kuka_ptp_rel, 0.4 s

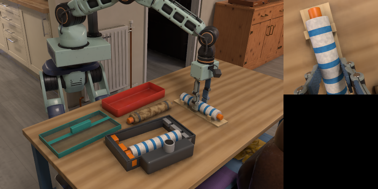R joints -29 63 12 57 -13 61 30, 571 371 42, 0 0 -100, 18 -98 0, 40. Torso joints 332. Base. Camera 1378 -304 611, -79 40 -46, 44 90 2

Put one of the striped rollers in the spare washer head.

PTP_REL {A1 0.13, A2 -3.22, A3 0.13, A4 -0.07, A5 0.62, A6 3.30, A7 0.12}
GRIP(31.4)
